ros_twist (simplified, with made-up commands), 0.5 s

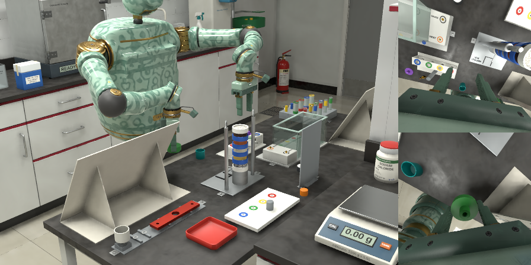R 316 -79 116, 0 -1 -100, 73 -69 1, 56. L 496 138 240, 0 0 -100, 6 -100 0, 55. Base. Camera 1528 -1249 794, -63 69 -35, 74 67 -3

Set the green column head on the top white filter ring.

right_twist: {linear: {x: 0.000, y: 0.000, z: 0.000}, angular: {x: 0.00, y: 0.00, z: 0.00}}
right_gripper: {position: 0.043}
left_twist: {linear: {x: 0.000, y: 0.000, z: 0.000}, angular: {x: 0.00, y: 0.00, z: 0.00}}
left_gripper: {position: 0.055}
cmd_vel: {linear: {x: 0.008, y: -0.098}, angular: {z: 0.358}}
